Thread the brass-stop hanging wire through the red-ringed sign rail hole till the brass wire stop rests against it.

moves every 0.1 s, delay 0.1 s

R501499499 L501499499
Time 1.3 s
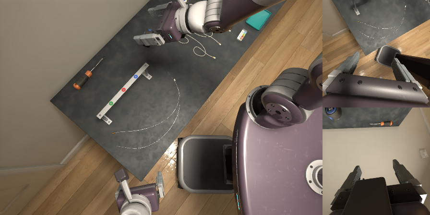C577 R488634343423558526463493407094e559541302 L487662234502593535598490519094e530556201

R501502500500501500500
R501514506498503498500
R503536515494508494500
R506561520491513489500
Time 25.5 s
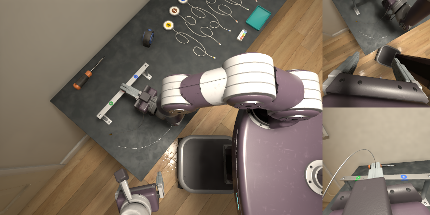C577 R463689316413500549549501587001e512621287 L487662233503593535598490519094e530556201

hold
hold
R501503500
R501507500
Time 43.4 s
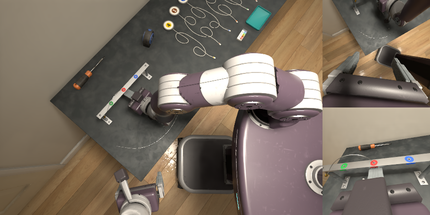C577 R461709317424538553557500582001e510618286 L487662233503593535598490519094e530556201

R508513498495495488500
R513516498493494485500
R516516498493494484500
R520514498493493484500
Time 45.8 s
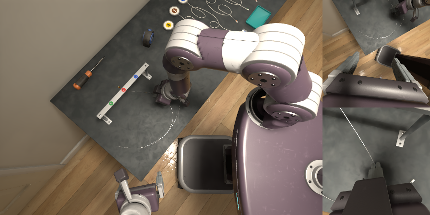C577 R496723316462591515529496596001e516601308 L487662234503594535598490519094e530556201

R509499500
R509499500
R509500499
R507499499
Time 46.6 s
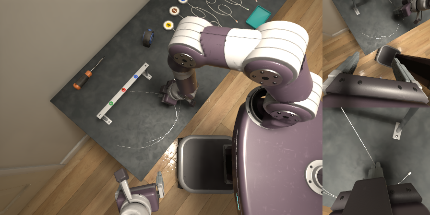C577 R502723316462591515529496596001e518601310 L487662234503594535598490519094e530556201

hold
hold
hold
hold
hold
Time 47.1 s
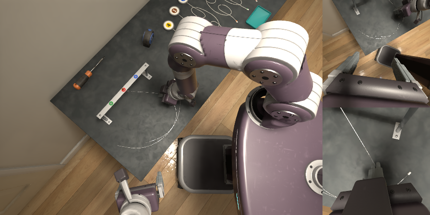C577 R502723316462591515529496596001e518601310 L487662234503594535598490519094e530556201

hold
R501499499500500500523
hold
hold
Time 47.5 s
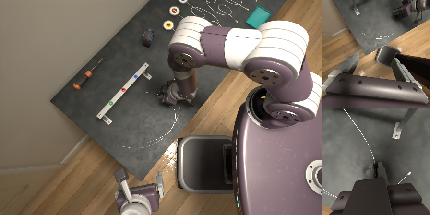C577 R502723316462591515529496596024e518601310 L487662234503594535598490519094e530556201

hold
R501494500
R502485499
R504476497500500499522e501477499 Le500500500
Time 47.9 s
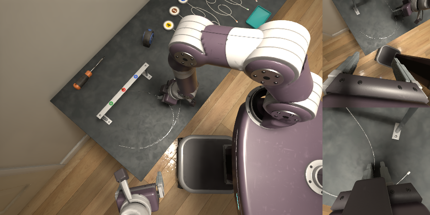C577 R502721316462591515529496596024e518600310 L487662234503594535598490519094e530556201

R506471495
R507468493499500499540
R508466492499500499540
R509465492500499499540
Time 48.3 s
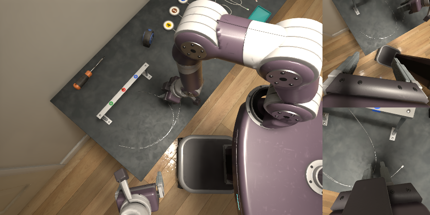C577 R505708314463592514529497596024e520588308 L487662234503594535598490519094e530556201

R509465492500499498540
R507473494499500499531
R503487497
R501497499
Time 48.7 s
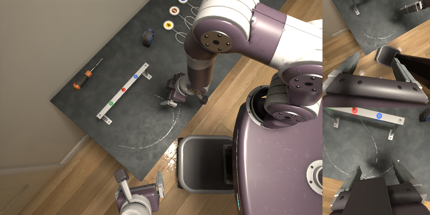C577 R508695311465593513528497596094e526573304 L487662233503593535598490519094e530556201

hold
hold
hold
hold
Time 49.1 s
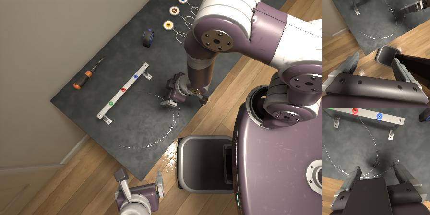C577 R508695311465593513528497596094e526572304 L487662234503594535598490519094e530556201

hold
hold
hold
hold
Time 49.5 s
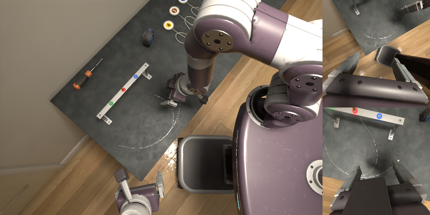C577 R508695311465593513528497596094e526572304 L487662234502594535598490519094e530556201

hold
hold
hold
hold
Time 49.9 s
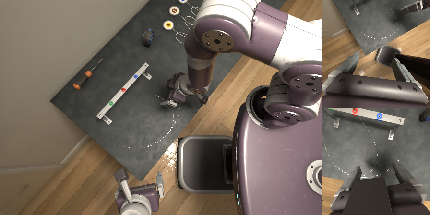C577 R508695311465593513528497596094e526572304 L487662234503594535598490519094e530556201

done
